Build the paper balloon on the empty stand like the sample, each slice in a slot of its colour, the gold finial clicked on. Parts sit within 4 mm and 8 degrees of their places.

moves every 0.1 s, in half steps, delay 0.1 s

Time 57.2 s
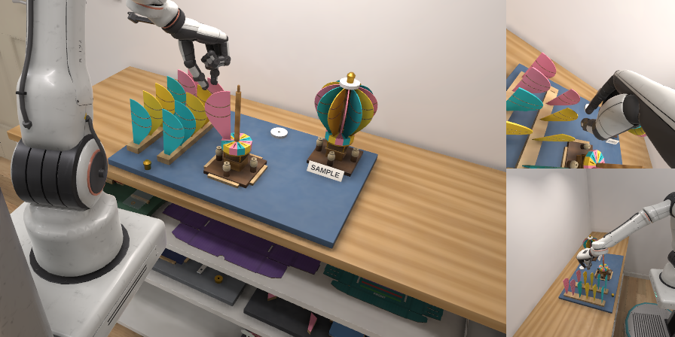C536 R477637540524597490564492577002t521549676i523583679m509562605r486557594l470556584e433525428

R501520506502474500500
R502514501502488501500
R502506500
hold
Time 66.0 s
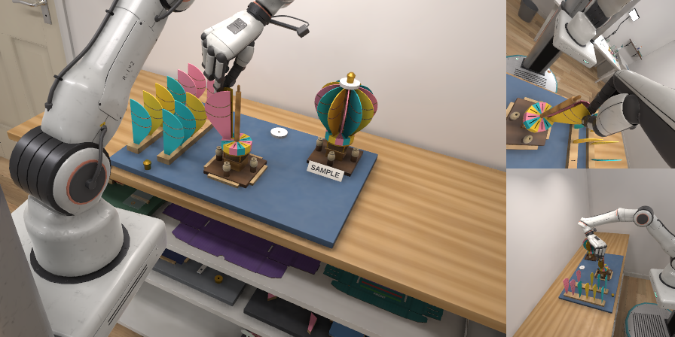C536 R486629512475596510428489431000t522556676i523574679m509564589r485560579l469559572e465546448

R500498498
hold
Rt501508498i501493498r500501500
R500500498t500503499i500497499r500501500
R498500499t500499500i500501500r500500499l500500501
R498500499r500499500l500500501
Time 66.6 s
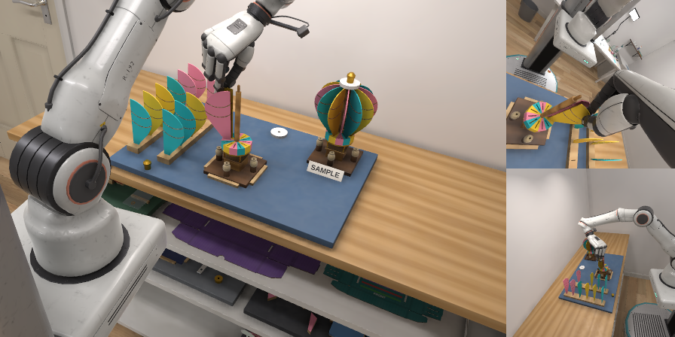C536 R486629512476596510428489431000t521555677i523573679m509564589r486561579l469559572e465546448

Rt501499499i500503500l501500500
Rt500499499i499505500l501500500
R500496498t501496500i498515502m500499503r500500502l501499501
R500490498t500494500i497518500m500499508r500499502l500500504
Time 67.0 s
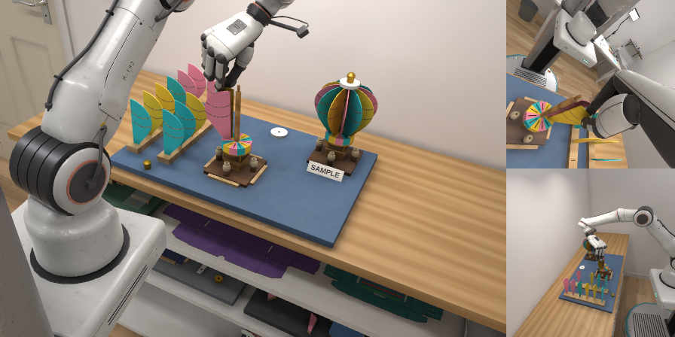C536 R485629512476596510428489431000t521551676i524572678m509564589r486560579l469559572e465546448

R498482499i498516499m500497510r500498508l500498505
R494474501501496498500t500499500i500504498m500499508r500498506l501497508
R486468503503488495500t500503500i500499500m500501505
R476476504506472492500m499502505r500500503l500501504
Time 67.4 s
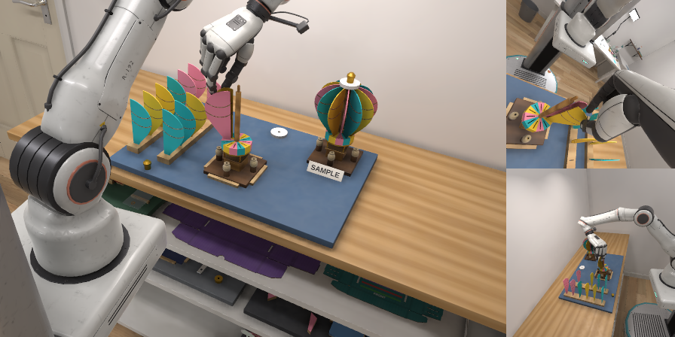C536 R485626512476597510429490430007t521546676i522587678m509561599r486558586l469557578e464545448

R470488503507456488500m500500503r500500503l501500503
R466498503509444487500m500500503r500500503
R465504501511440487500m500499502r500500503
R470510497510436489500r500500503l500499501
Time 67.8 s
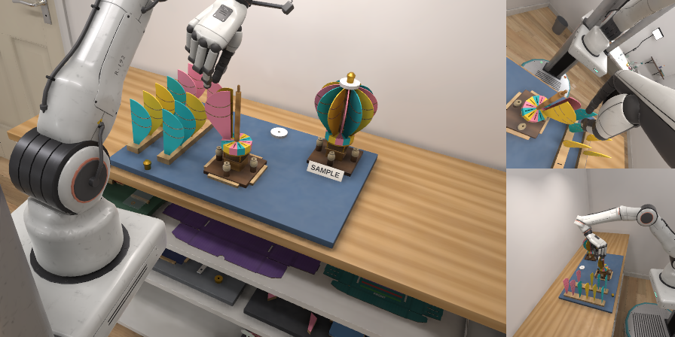C536 R480623513480598510452499412003t521549677i522584678m509562603r486557590l470556583e457542448

R475510498506434492500r500500503
R479510499505434495500m500500501
R481508499503434495500
R483508498501436496500
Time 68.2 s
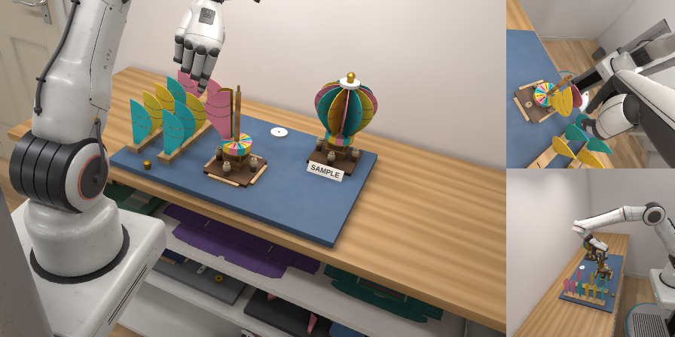C536 R474626513481598507501507400003t521549677i522584678m509562605r486557593l469555584e447537446

R484508500499436496500
R485508500499436496500
R485508500499434496500
R487508499499434496500
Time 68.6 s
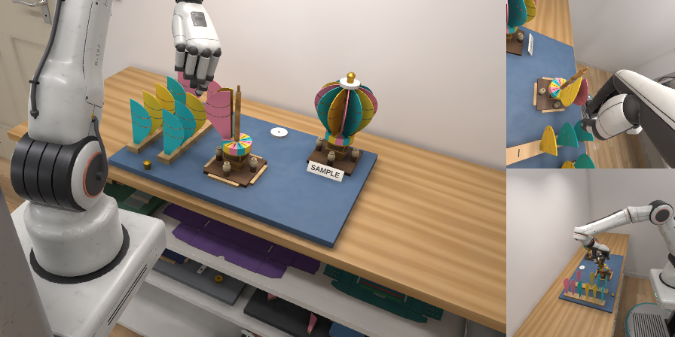C536 R471628513482598498549507413003t521549677i522584678m509562606r486557594l469555584e440533443

R488508501499436496500
R490508502497436495500
R490508502497434495500
R490508502499436494500
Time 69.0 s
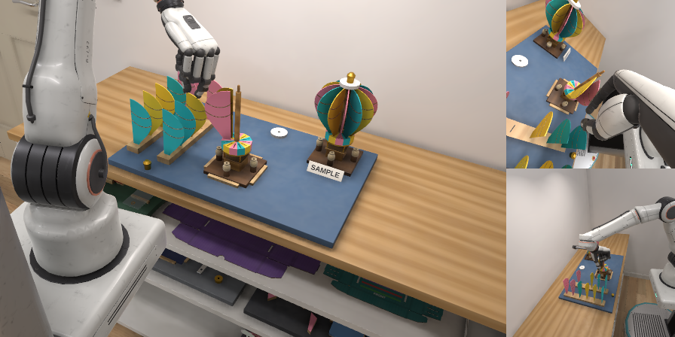C536 R468630513488598488585504448003t521549677i522584678m509562606r486557594l469555584e434529437

R490508502499436494500
R490510502499436494500
R492510502499436494500
R494510501500436494500
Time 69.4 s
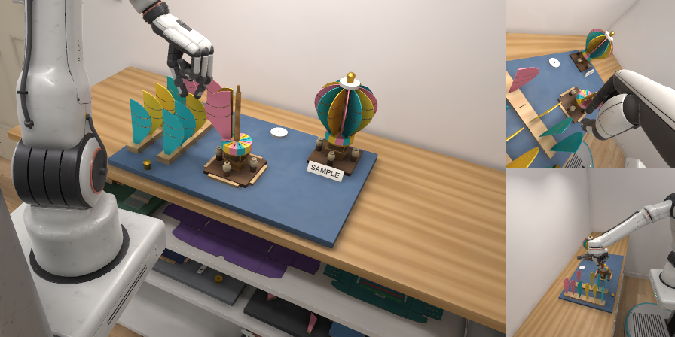C536 R467633514499598481600500495003t521549677i522584678m509562606r486557594l469555584e430525428

R492510502500434494500
R492508502500434494500
R492508500502436493500
R494508500502436493500
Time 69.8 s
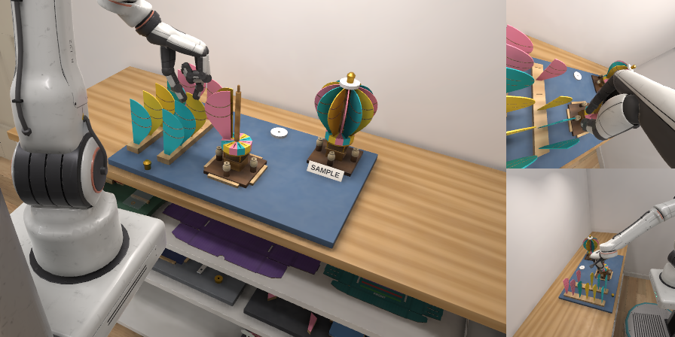C536 R466635515513597482590496544003t521549677i522584678m509562606r486557594l469555584e429521417

R494510500502436493500
R494514500503446495500
R495516497503460497500
R500514498504476499500
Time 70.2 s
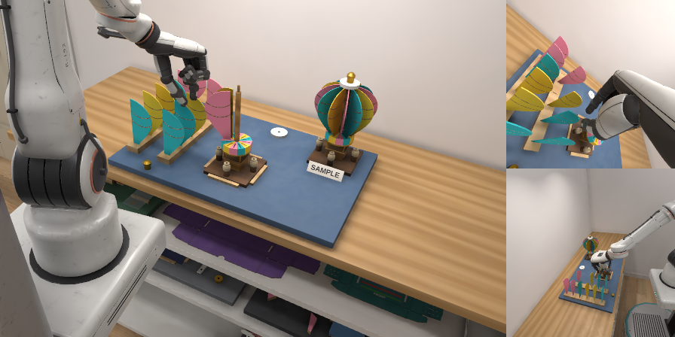C536 R465638516525596490560493580003t521549677i522584678m509562606r486557594l469555584e430519407

R501512498504490501500
R501508498502498501500
hold
hold
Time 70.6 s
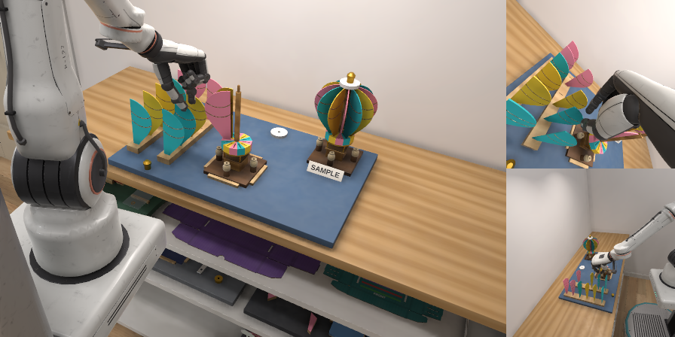C536 R464641516526596495549491586003t521549677i522584678m509562606r486557594l469555584e430519405

hold
hold
R502498500
R504498499
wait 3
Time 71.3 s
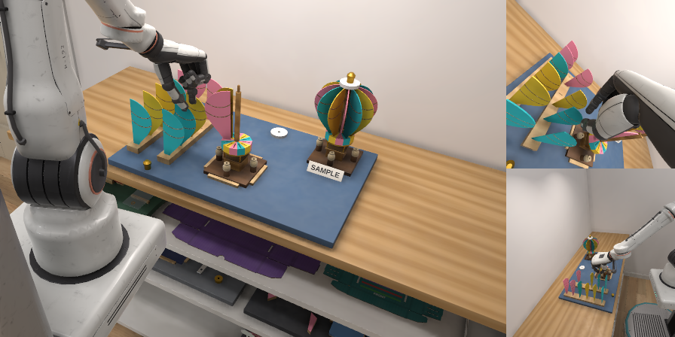C536 R465641516526597495550491586003t521549677i522584678m509562606r486557594l469555584e430519405

R502516500t500505500i501494500
R500532498
R500534498i501493500
R500522498t500504500i501494500
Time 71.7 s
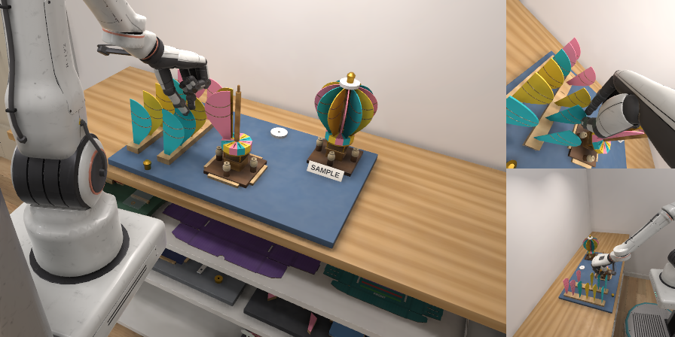C536 R464645516526596495550491586000t522553677i523579679m509562606r486557594l469555584e430519408

R501512498t500504500
Rt500504500i500496499
Rt500501499i500496498
Rt500505498i501492497m500500498r500500498l501501499
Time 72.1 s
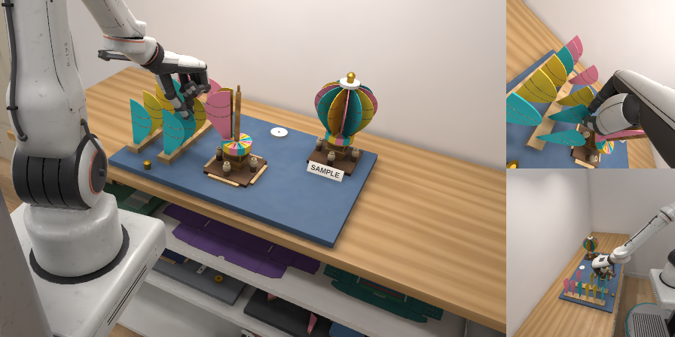C536 R465648516526596495550491586000t521555677i523576679m509562606r486557594l469555584e430520410

Rt501509497i502489497m500499495r500500496l501501496
Rt501511497i502489497r500500496
R500490498t501510497m500500495r500500496l501501496
R500478498t501511496m500500495r500500496l501501496
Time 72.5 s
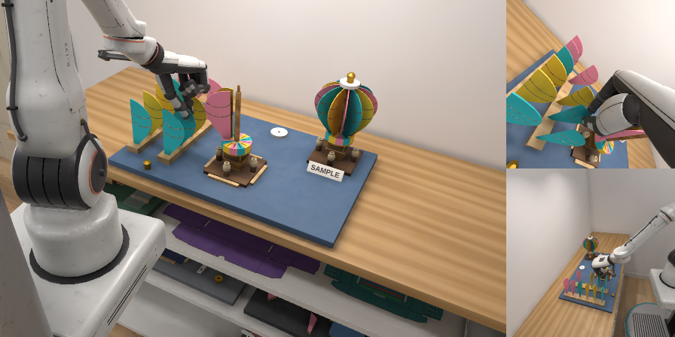C536 R465648516526596495550491586000t522555677i524573678m509561601r486557590l470556581e430520410

R502462500r500500496
R501458498t501511497m500500496r500501496l500501497
R500470498m500500496r500501496l500501497
hold
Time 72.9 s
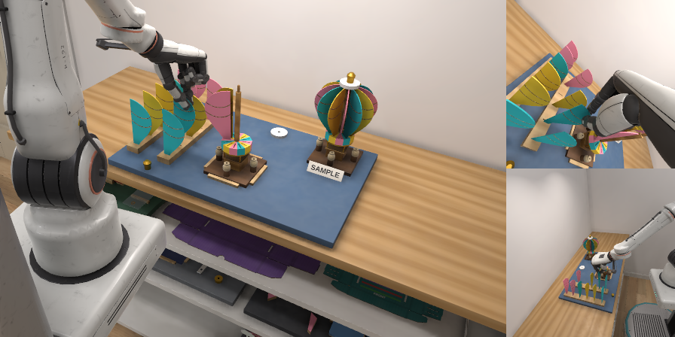C536 R465640516526596495550491586000t522555677i524573678m509561595r486558585l470557576e430519405

Rm500501496r499501496l500501497
hold
R501498498500502500500
R503494497500510500500m500502498r500502499l500501499
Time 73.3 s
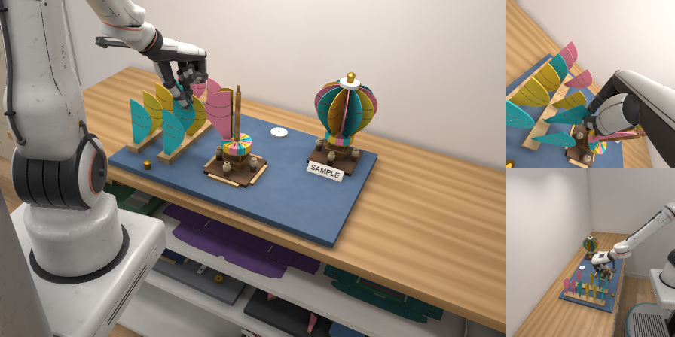C536 R464640516526596495550491586000t522555677i524573679m509562591r486559581l469559573e430519404

R505490497498520500500
R507482494497538503500
R510478489495554503500
R512474489495560503500
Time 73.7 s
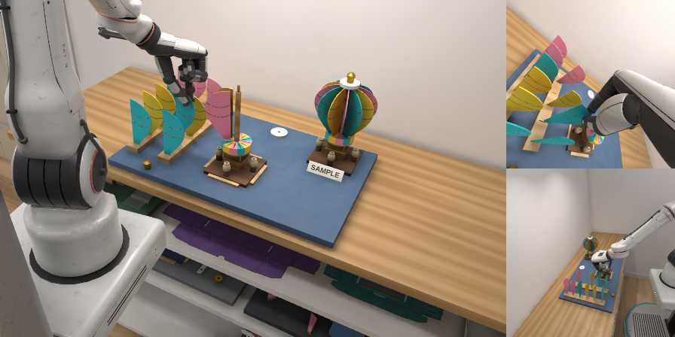C536 R466637515523597489568493573000t522555677i524573679m509564589r486560580l469560572e430519407

R512474489495564503500
R514472488495566503500
R514474488493566504500
R514474488495566505500
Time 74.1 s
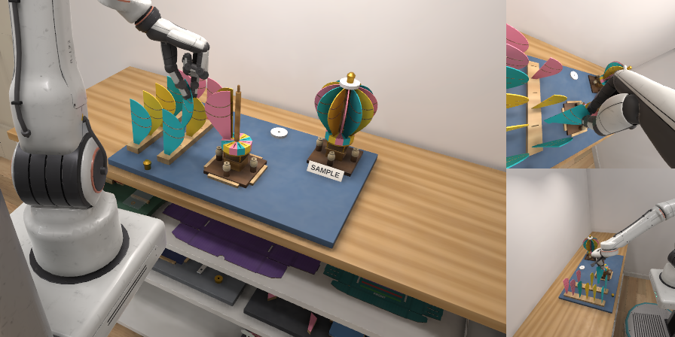C536 R467631512512597478594496533000t522555677i524573679m509564589r486560580l469560572e429521417

R514476488495566505500
R515476488496566507500
R514478490498564507500
R516478490500566506500
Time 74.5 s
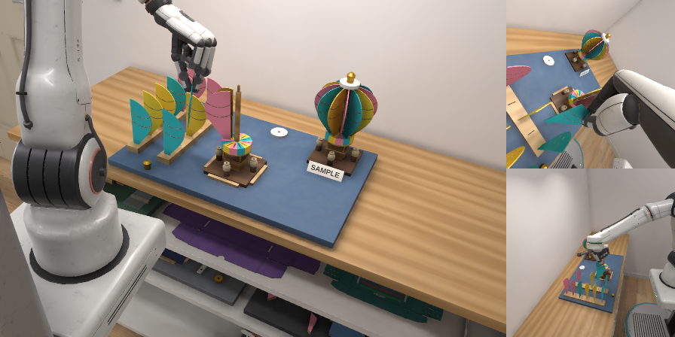C536 R469626510494597475599501484000t522555677i524573679m509564589r486560580l469560572e431525428

R515480492500564506500
R515480492500562506500
R515484494501560506500
R516486496501560506500
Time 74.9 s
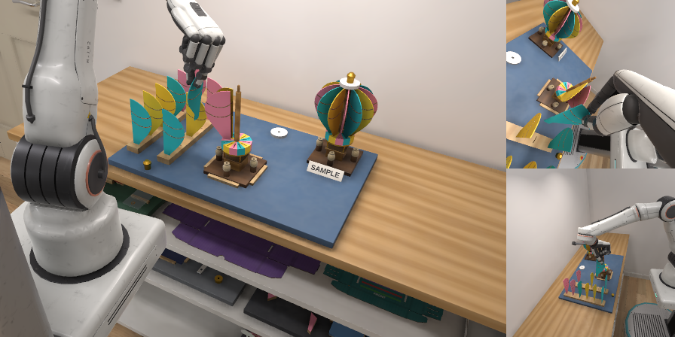C536 R471621510480596483580506440000t522555677i524573679m509564589r486560580l469560572e436529437

R514488498501558504500
R515492500503560503500
R517492504505562503500
R520494505505564503500
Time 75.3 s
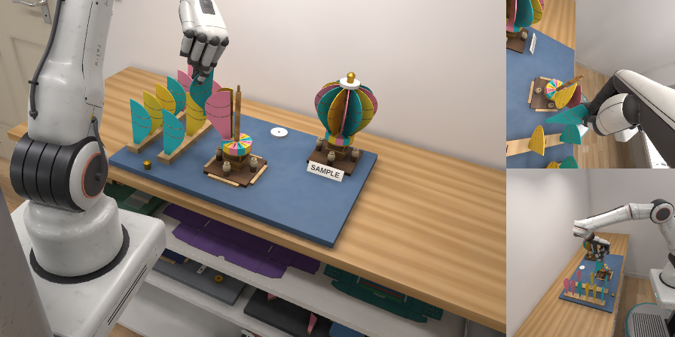C536 R473619511473596496545509411000t522555677i524573679m509564589r486560580l469560572e442533442

R518496508502564501500
R519498510502564501500
R519500512502564501500
R521500511500566502500
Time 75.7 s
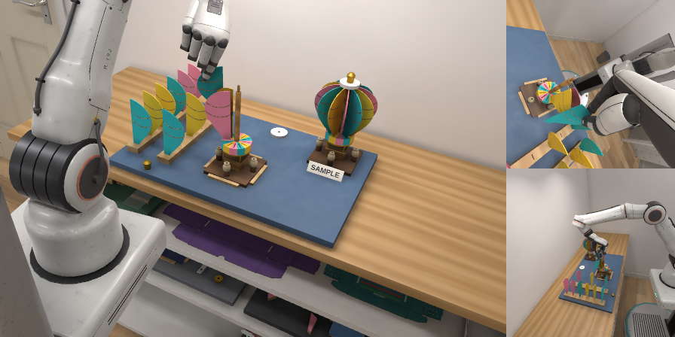C536 R477619514475596511497511401000t522555677i524573679m509564589r486560580l469560572e449537445

R521500511497564503500
R523500511497566503500
R523502509495564505500
R524500506494564508500
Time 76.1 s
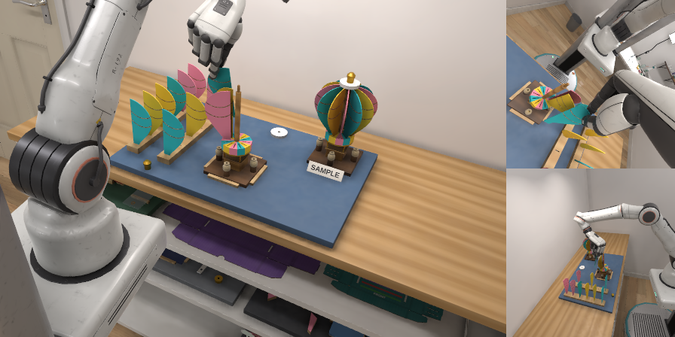C536 R482619518482597519450508414000t522555677i524573679m509564589r486560580l469560572e456540446

R525500508492564510500
R524498506493562512500
R525500502493560514500
R524502498495554514500
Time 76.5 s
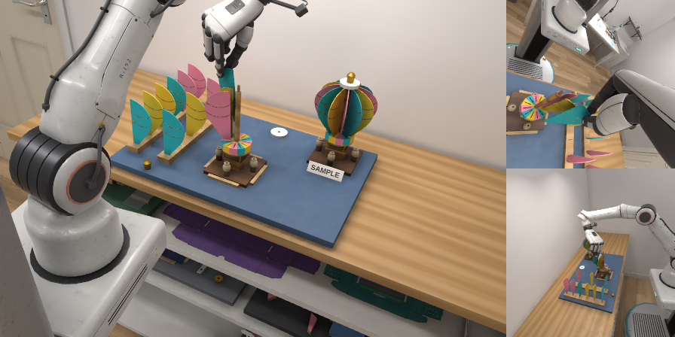C536 R488619520484597519415496447000t522555677i524573679m509564589r486560580l469560572e463543446

R521504493497548513500
R517508485499534511500t502511496i501491497r499501499
R513514478501518506500
R507514480502506501500
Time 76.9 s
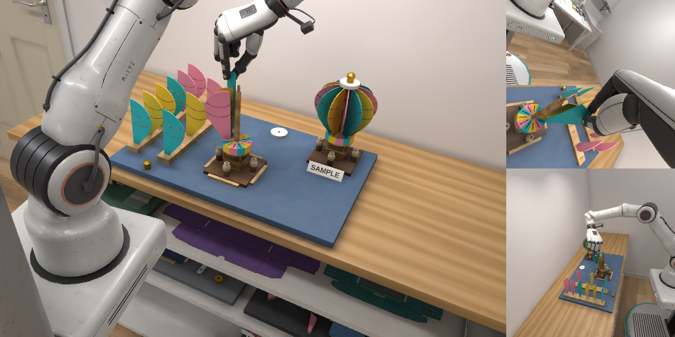C536 R492621518482596520404487476000t522556677i524574679m509564589r486561580l469560572e468542441

R502508485
R500502494
R499500496
hold
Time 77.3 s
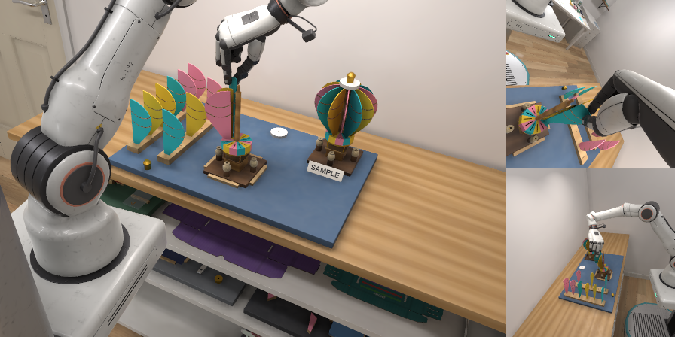C536 R493623516482596522404487477000t522556676i523574679m509564589r485561579l469560572e468541439

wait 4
R498498499
hold
hold
hold
R499502496
R499506496
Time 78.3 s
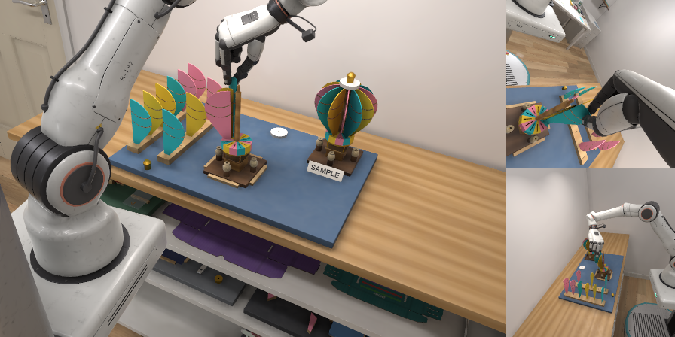C536 R492623516482596522404487477000t522556676i523574679m509564589r485561579l469560572e468541439

R500510498
R498512499
R498514499
R500516498
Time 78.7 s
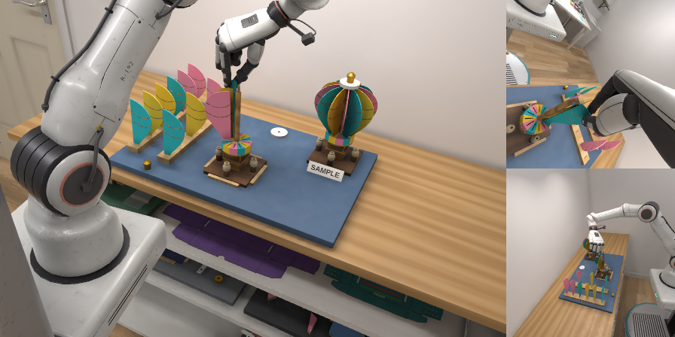C536 R492625516482596521404487477000t522556676i523574679m509564589r485561579l469560572e469541440

R500516498
R498512499
R498506499
hold
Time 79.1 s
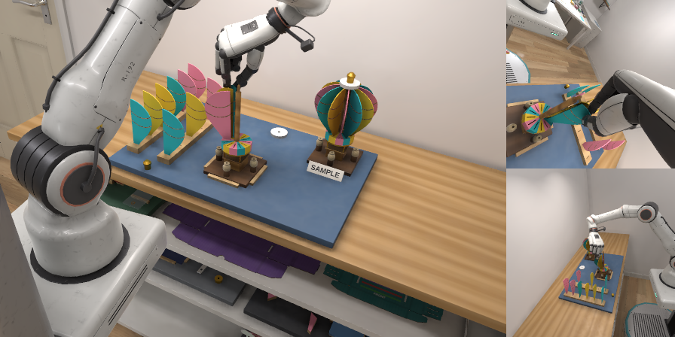C536 R492629516482596521404487477000t522556676i523574679m509564589r485561579l469560572e469542440

hold
Rt501509498i501493498
R500500498t500503499i500498499
Rt500499500i500501500
hold
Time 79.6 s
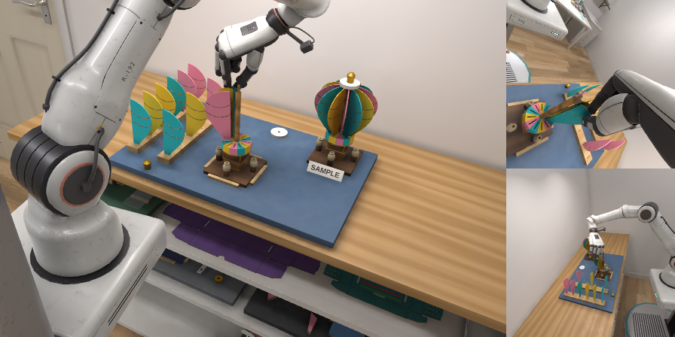C536 R492629516482596522404487477000t521554677i524573678m509564589r485561579l469560572e469542440

Rt500500499i499504500
R498498499t500499499i499505500
R498494499t501496500i498515502m500499502r500499502l500499502
R498486500t501494500i498517500m500499508l500500504
R497474503500498498500i498516499m500497511r500497508l501498505
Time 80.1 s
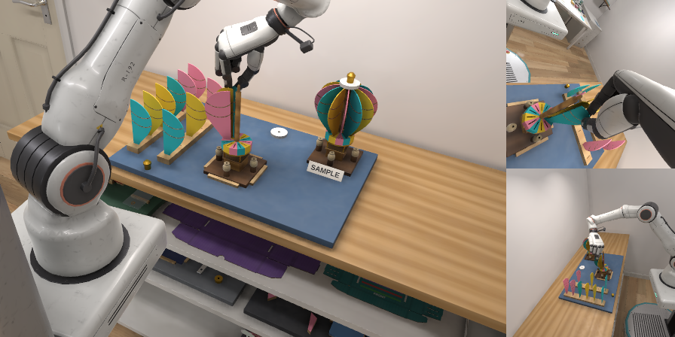C536 R492629516482596521404487477000t521550677i523573678m509564590r485561580l468560572e469542440

R493470506501492496500t500499500i500504498m500499509r500498506l502497508
R489474513502478491500t500503500i500499500m500501505l501498505
R485484520500464485500m500500503r500500503l500500504
R478498528501452481500m500500503r500500503l500500502
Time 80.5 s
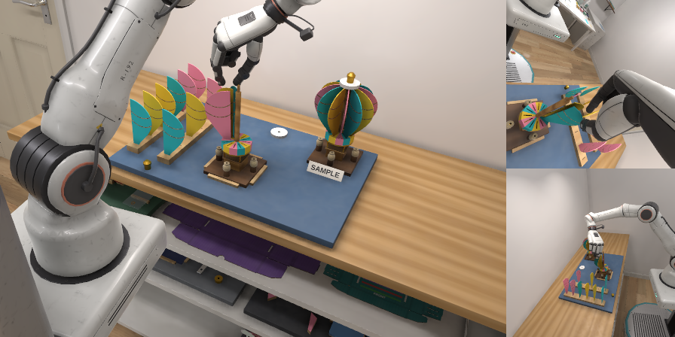C536 R492624517483596521404489472007t522546677i522587678m509562601r486558587l469557580e467542441

R476508527501446481500m500500503r500500503l501500502
R475514525503440481500r500500503
R479516522506438482500r500500503l501499501
R481516521506440484500l501499501
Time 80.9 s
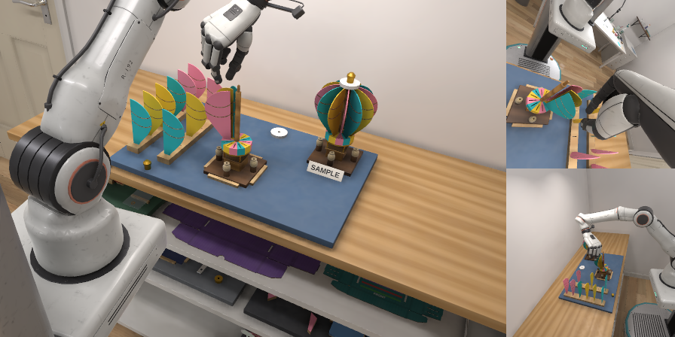C536 R487625524489598518425503434003t522549677i522584678m509562605r486558591l469557583e462546450

R483516521504440484500r500499502l501499501
R483516521504440484500
R485514522505438486500l500500501
R487510524503438489500
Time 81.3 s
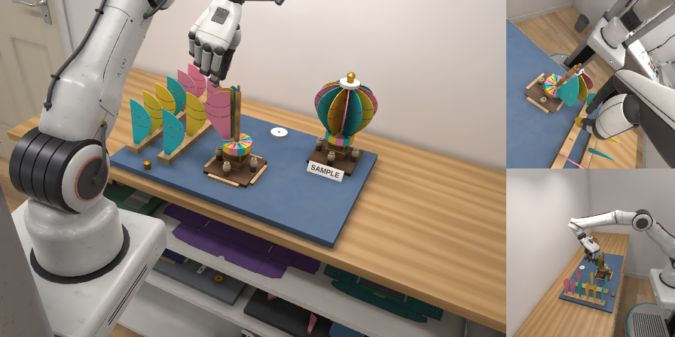C536 R483629529492598518463514408003t522549677i522584678m509562605r486557594l470555584e455548455

R488508526504438491500
R488508528504438491500
R488506528504438493500
R489504530502438493500
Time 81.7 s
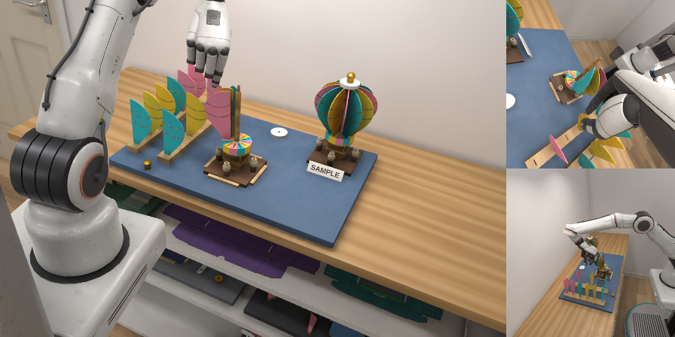C536 R481632535490598516511517402003t522549677i522584678m509562605r486557594l469556585e448548458

R489504532502438493500
R490504534502438493500
R490502534502438493500
R488502534502438493500
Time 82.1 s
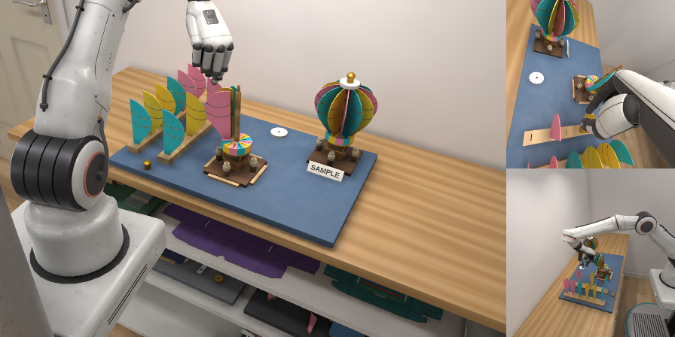C536 R478633542487598512556517419003t522549677i522584678m509562605r486557594l469556585e443547458

R490502535502438493500
R491500537502438493500
R489498538504438493500
R487500538504438493500
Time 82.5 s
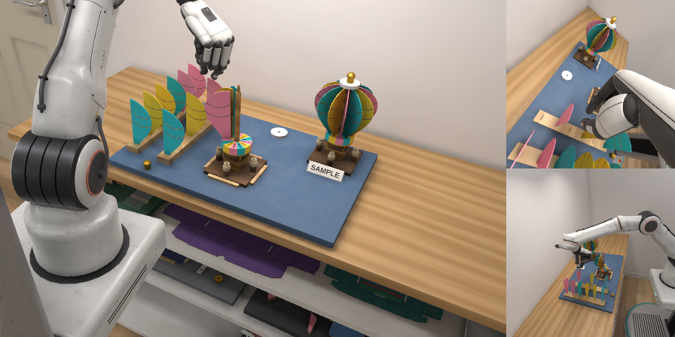C536 R476634550486599505588514454003t522549677i522584678m509562605r486557594l469556585e438544457

R487500538504438493500
R487502538504440493500
R488502540504438493500
R487502538505438495500
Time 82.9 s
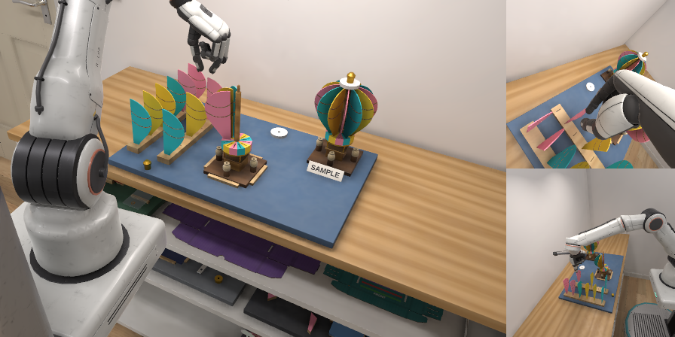C536 R473635559490600500600510500003t522549677i522584678m509562605r486557594l469556585e435541454

R487504538507438494500
R487504536509440494500
R487504536511440493500
R487506536513440493500
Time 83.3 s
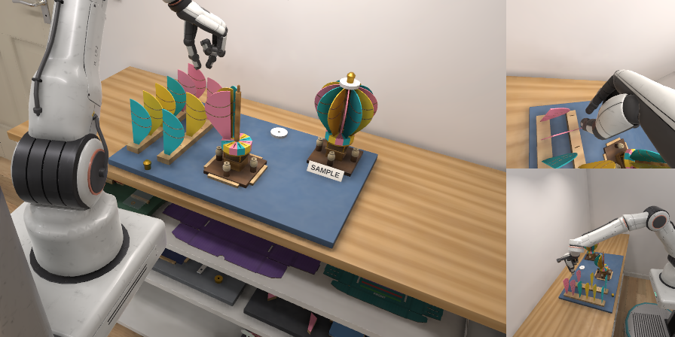C536 R470636568496600498588505547003t522549677i522584678m509562605r486557594l469556585e435538451

R486508534513442493500
R488512528513452495500
R493516520512464499500
R499516511508478500500
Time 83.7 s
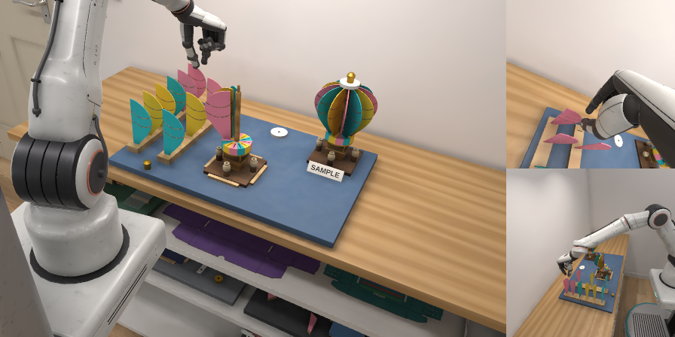C536 R467638576502600504560496580003t522549677i522584678m509562605r486557594l469556585e437537449

R501512504
R501506498
R501500496502500501500
R501498498502500501500
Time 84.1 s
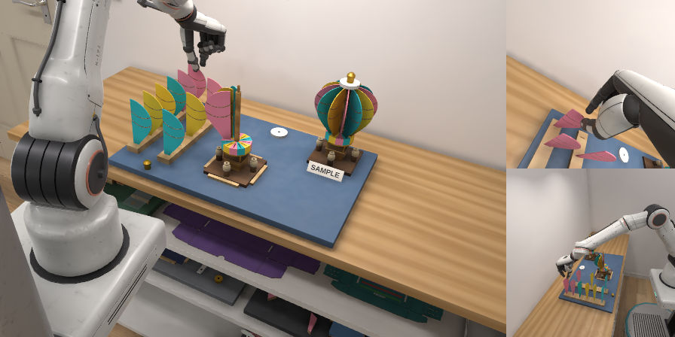C536 R467641578502600507552494585003t522549677i522584678m509562605r486557594l469556585e438537449

R501498498
R501502498t499503500i500496500
R501514498t500505500i501494500
R501530498t500505500i501494500
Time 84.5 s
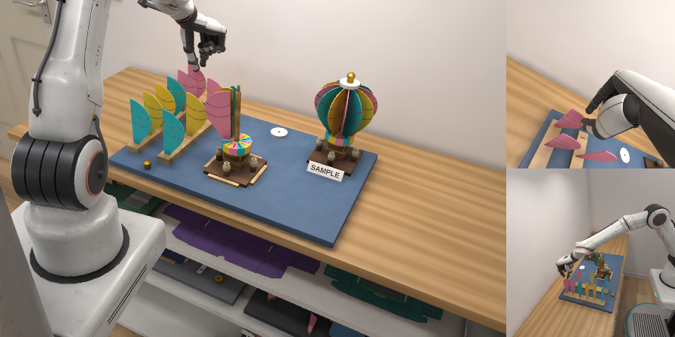C536 R467642578501600508552493585002t522550677i522583679m509562605r486557594l469556585e438537449

R502532500t500505500i501493500
R501522498t500505500
R501510496t500505500
Rt500502499i501495498
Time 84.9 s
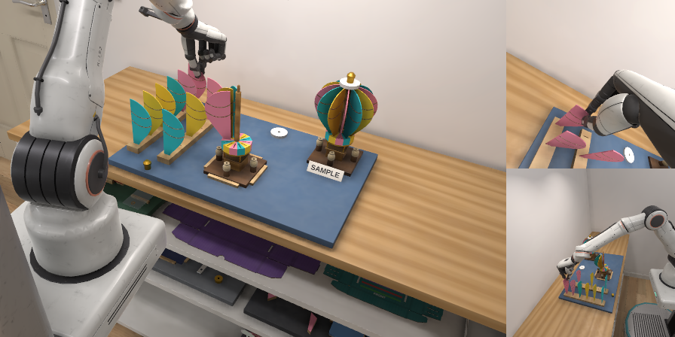C536 R467648578501600507552493585000t522556677i523576679m509562605r486557594l469556585e438539451

R500500498t500505498i501491497m500499498r500501498l501500498
Rt501509496i502488496m500499495r500500496l501501496
Rt501510496r500500496
R501496498t501510496m500500495r500500496l501501496
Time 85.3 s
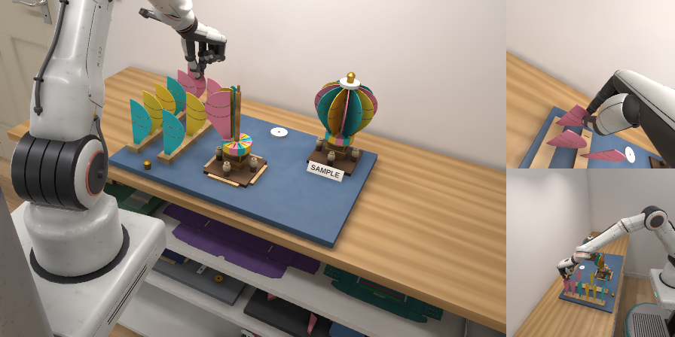C536 R467648578501600508552493585000t521556677i523574679m509562603r486557592l470556583e438539451

R501488498m500500496r500500496l501501497
R501476498t501511497m500500496r500501496l501501497
R500462498m500500496r500501496l500501497
R500456498m500500496r500501496l500501497
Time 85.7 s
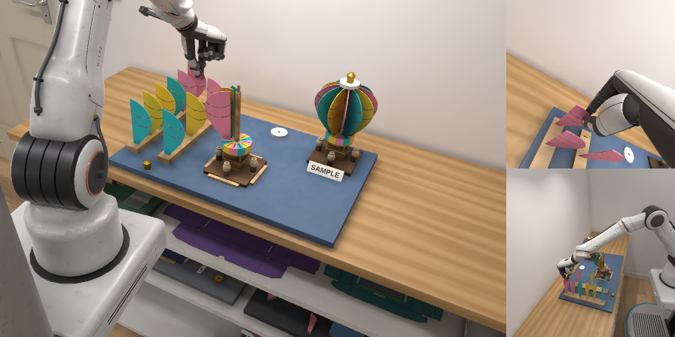C536 R467646578501600508552493585000t521556676i524574678m509562597r486557587l470557578e438539450

R500468498m500500496r500501496l500501497
Rm500501496r500501496l500501497
hold
Rm500502498r499502498l500501498
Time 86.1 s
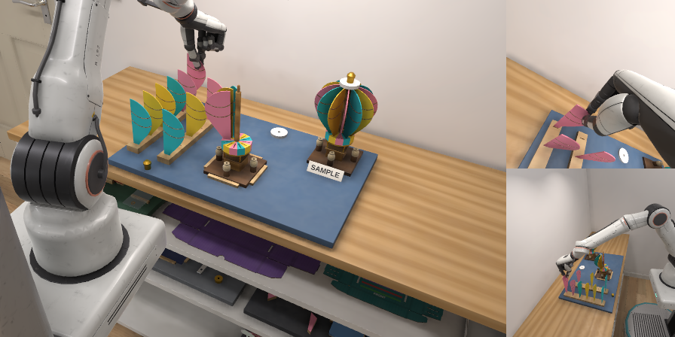C536 R467640578501600508552493585000t521556676i524574679m509562592r486558582l469559574e438537449

hold
hold
R503498495m500500499r500502499
hold
hold
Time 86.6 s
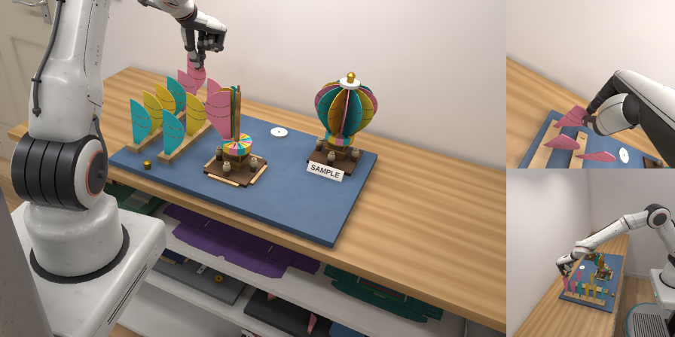C536 R467641578501600508552493585000t521556676i524574679m509564589r486561580l469560572e438537449

hold
R505486497500496500500
R511472493498492500500
R522452488496486501500
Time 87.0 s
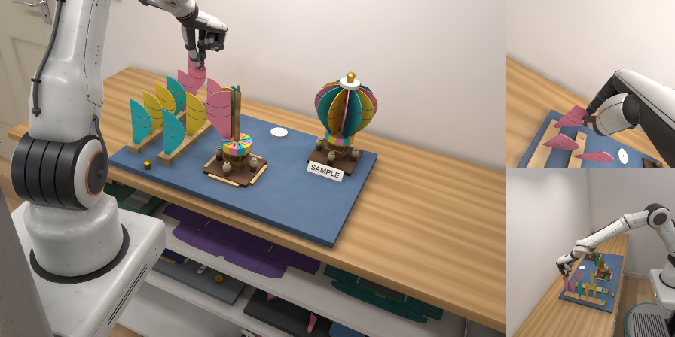C536 R468639578501600507550493586000t521556676i524574679m509564589r486561579l469560572e438537448

R529438482496482501500
R534426479496476501500
R533426477495472503500
R530428472495468505500
